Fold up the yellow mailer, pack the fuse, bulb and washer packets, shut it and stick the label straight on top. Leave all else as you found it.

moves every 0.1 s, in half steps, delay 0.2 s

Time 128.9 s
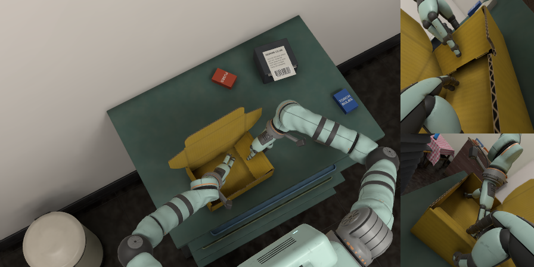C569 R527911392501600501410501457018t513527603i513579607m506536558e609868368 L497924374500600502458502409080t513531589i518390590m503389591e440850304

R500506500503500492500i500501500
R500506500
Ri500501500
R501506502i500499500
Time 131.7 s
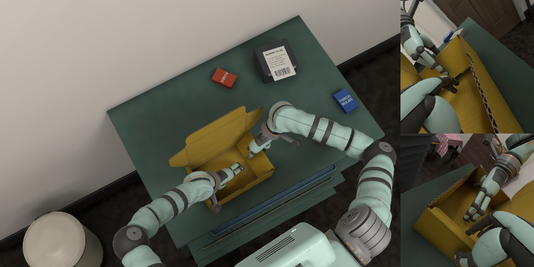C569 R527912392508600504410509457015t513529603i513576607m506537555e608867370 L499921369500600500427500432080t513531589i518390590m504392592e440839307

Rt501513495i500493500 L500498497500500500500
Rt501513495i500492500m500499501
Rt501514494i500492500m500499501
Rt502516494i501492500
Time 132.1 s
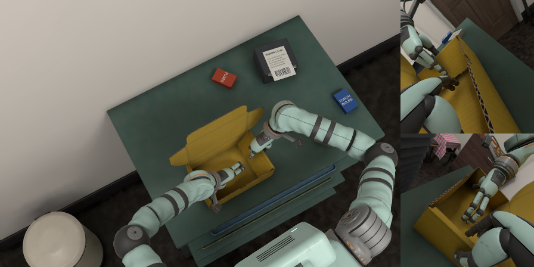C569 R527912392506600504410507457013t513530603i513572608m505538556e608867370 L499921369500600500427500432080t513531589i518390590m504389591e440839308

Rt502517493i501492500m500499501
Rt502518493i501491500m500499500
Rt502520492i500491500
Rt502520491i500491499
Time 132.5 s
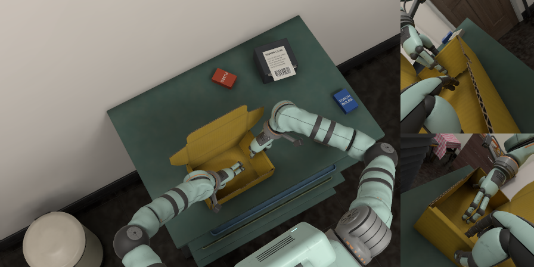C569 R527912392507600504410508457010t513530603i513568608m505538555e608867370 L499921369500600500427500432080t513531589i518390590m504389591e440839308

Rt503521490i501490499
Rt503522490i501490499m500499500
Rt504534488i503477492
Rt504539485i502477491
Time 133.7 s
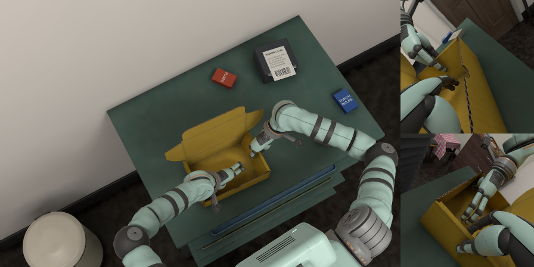C569 R527911392506600504410507457000t516540605i518567607m502531552e608867370 L499921369500600500427500432080t513531589i518390590m504389591e440840308

Ri502488500m504503503
hold
hold
hold
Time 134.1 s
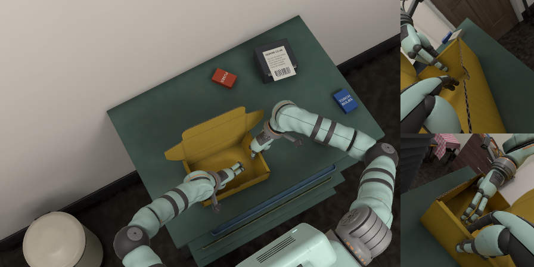C569 R527911392505600504410507457000t516542604i520569608m505531553e608867370 L500921369500600500427500432080t513531589i518390590m504389591e440840308

R500506497t499517492i496497500m500505510 L499500511503506497500
R500502497496500498500i493494499m500505508 L500500524505510496500
R499502498493496504500t501527485i495478497m500505504 L501500528505512496500
R502504499491492511500t502527483i498468495m500502500 L501502528503512495500
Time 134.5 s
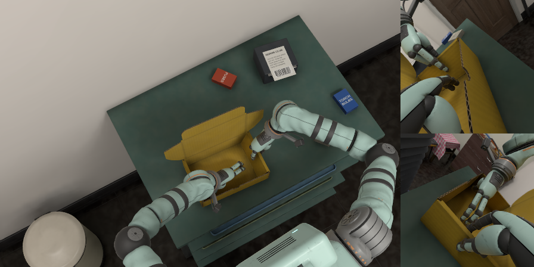C569 R527910392505600503410506457000t516545603i517573608m505534557e609866370 L500921372501600501424502435080t513531589i518390590m504389591e441843307

R504504499490492516500i500468495m500501498 L502502527503512495500
R504504499490492519500m500500498 L503500524505512496500
R503504500489490518500t502526483 L501500513
R503504500487490519500i503470495m501500498
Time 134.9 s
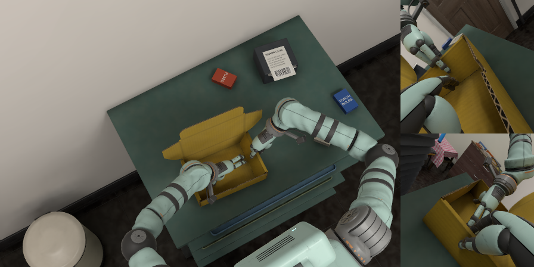C569 R527911393495600497412495452000t515546603i513571608m505537556e609869368 L500922378505600503419506442080t513531589i518390590m504389591e445851307

R503504500487492519500t501526484
R502504499489492518500
R502504499494494511500t500525484m500500498
hold
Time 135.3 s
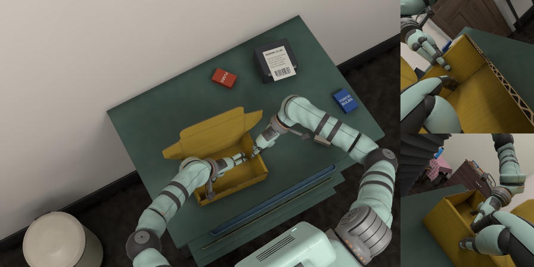C569 R527911393482598488418478447000t515547602i514569608m505538555e608871366 L500922379505600504418506443080t513531589i518390590m504389591e445852307

R500502497498500501500
hold
Rt498525484m500500498
hold
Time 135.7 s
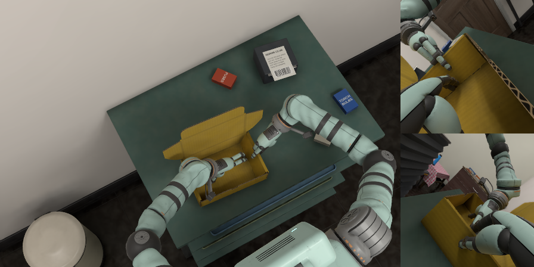C569 R527911393478597486420474446000t515547602i514569608m505539554e608872366 L500922379505600504418506443080t513531589i518390590m504389591e445852307

L499496498
hold
Rt497524484 L499496496
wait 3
R500502497500504500500t496524485 L507500508502502499500
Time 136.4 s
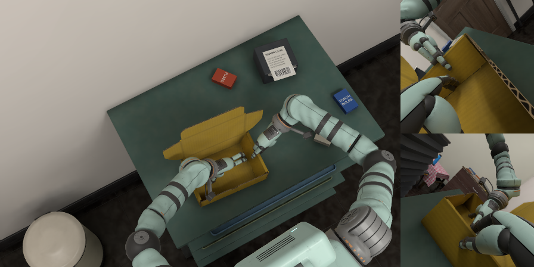C569 R527911393479597486419474447000t515547602i514569608m505539554e608872366 L500922379505600504418507443080t513531589i518390590m504389591e445851307

R499502496500510500500 L512500514503502497500
R499500496498512501500 L514498509
R500500497498512501500 L511496504
R499500496498512501500 L511498504
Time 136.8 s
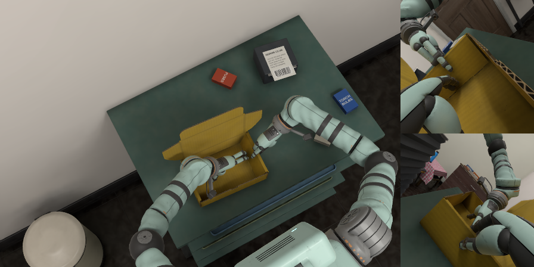C569 R527911393478597487416475452000t513546603i514569608m505539554e610872365 L502922381507600505418508444080t513531589i518392591m504389591e448853308

R498500494500512500500 L514498504i500497498
R496500495500510500500t497525484i502474495 L514498504498500501500i500495497
R496502495500508500500 L514498504i501494496
R496502495 L514498504i501493495
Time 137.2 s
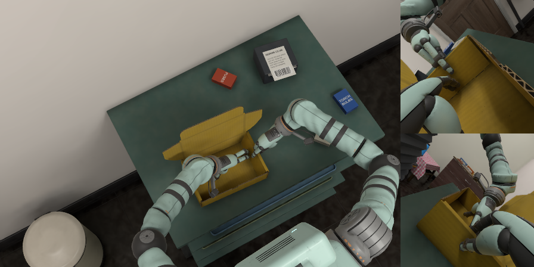C569 R527911392477597489412475459000t512545603i515566608m505539553e612873363 L504921382507600505418509444080t513531589i517394592m503390591e449853308

Rt498527483i502478495 L515496505i501492494
L517496504m500498499
Ri501481496 L515496502i501491493m500497499
L513496502i501490492
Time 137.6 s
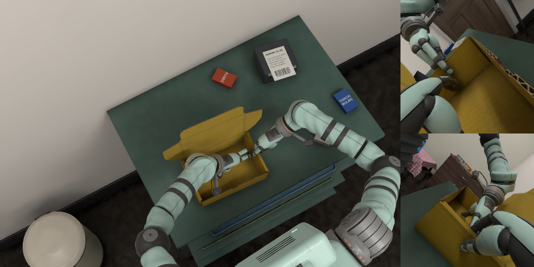C569 R527911392477597490411474461000t511545603i517562607m505539553e613873362 L506921383507600505418509443080t513531589i517394593m503392592e451853309

R495504494t499528482i499483496 Li502489492m501495498
Li502488491
Ri500476490 Li502490492m501495497
Rt500527483i501473487 Lm501495497
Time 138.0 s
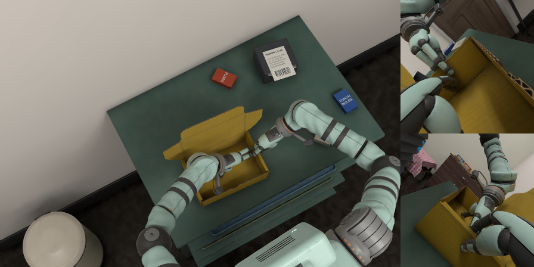C569 R528911392477597490411475461000t510545603i516561607m505539553e613873362 L506921384507600505418509443080t513531589i517392591m503391592e452853310

R493504495t499524486i500476490
R495510494t498521489i497483494 L506496498i502490492m501495497
R496516495t498519490i493490497 L505496496i502490491m501495496
R496520495t506520490i497486495 L503496497
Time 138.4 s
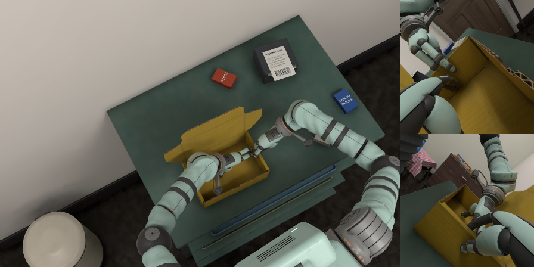C569 R528911392476597490411474461000t509544603i517559605m505539553e613873362 L506922383507600505418508443080t513531589i517391590m502390592e452853310

R495526497t506519491i498487496 L502496499
R496532498499500498500t506518492 L500496497
R497536497t505517492i500488497 L499498498i503492493m502497498
Ri500489497 Li503493494
